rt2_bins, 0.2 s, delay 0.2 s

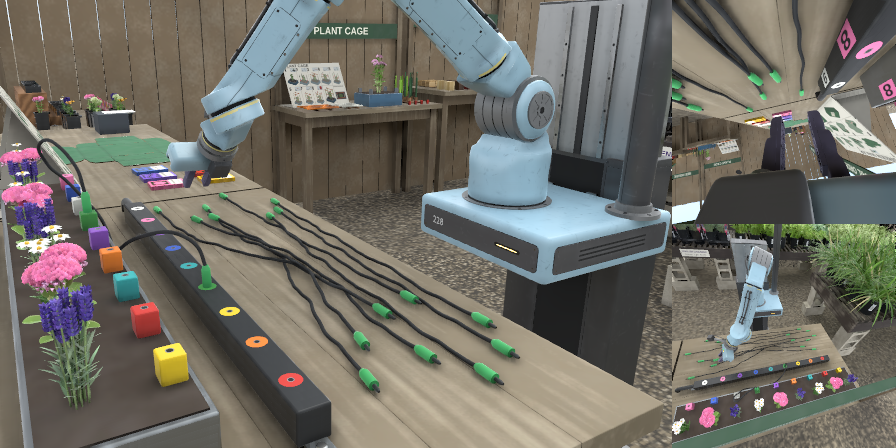R 580 -245 101, 10 -66 -75, 99 8 6, 24. Base. Camera 886 800 352, -47 -83 -30, -87 49 0

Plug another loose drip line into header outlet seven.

0 125 124 117 128 129 127 168 128 128 128
